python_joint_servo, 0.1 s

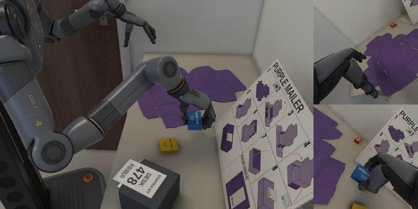R joints 5 33 -18 115 7 -81 47, 546 -281 852, 0 0 -100, 95 -31 0, 41, tips 17 15 124, 26 73 124, 6 72 125, -15 72 121. L joints 6 39 -23 138 19 -85 36, 488 167 949, 8 -2 -100, -98 18 -9, 96, tips 17 13 122, 29 -106 123, 6 -107 125, -18 -107 121. Torso joints 649. Base. Camera 236 -865 1394, 24 77 -59, 95 -31 -2
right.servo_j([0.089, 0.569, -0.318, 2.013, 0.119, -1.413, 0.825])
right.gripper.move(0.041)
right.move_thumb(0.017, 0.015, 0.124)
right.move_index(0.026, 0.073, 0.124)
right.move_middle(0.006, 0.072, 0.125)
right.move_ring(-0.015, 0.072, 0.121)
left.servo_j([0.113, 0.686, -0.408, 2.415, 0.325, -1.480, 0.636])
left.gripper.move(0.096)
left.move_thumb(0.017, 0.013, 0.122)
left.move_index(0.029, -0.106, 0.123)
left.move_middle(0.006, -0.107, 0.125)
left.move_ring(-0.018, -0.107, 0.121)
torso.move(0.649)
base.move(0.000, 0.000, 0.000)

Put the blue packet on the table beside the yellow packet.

right.servo_j([-0.014, 0.617, -0.220, 2.063, 0.172, -1.385, 0.783])
right.gripper.move(0.026)
right.move_thumb(0.018, 0.027, 0.123)
right.move_index(0.026, 0.067, 0.123)
right.move_middle(0.006, 0.068, 0.124)
right.move_ring(-0.015, 0.071, 0.121)
left.servo_j([0.112, 0.687, -0.408, 2.415, 0.324, -1.479, 0.636])
